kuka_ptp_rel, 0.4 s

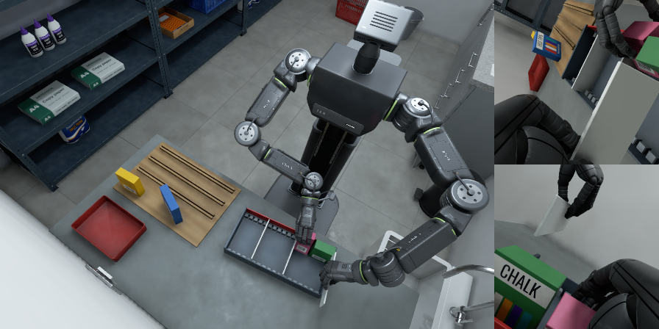R joints 57 14 -98 101 -8 -68 103, 480 117 82, 33 32 -89, 91 15 39, 51, tips 12 7 104, 17 71 106, 3 71 105, -11 72 103, -23 73 92. L joints 89 48 -106 75 -52 45 92, 614 227 166, 34 2 -94, -2 100 1, 0, tips 13 -32 105, 18 -44 106, 3 -44 106, -10 -41 103, -23 -40 92. Torso joints 817. Base. Camera 968 83 1121, -50 -25 -83, -53 84 6

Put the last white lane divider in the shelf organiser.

R: GRIP(38.8)
R: SET_thumb({thumb_x 0.0, thumb_y 7.1, thumb_z 0.0})
R: SET_index({index_x 0.0, index_y -5.7, index_z 0.0})
R: SET_middle({middle_x 0.0, middle_y -7.3, middle_z 0.1})
R: SET_ring({ring_x 0.0, ring_y -7.4, ring_z 0.0})
R: SET_little({little_x 0.0, little_y -7.8, little_z 0.1})
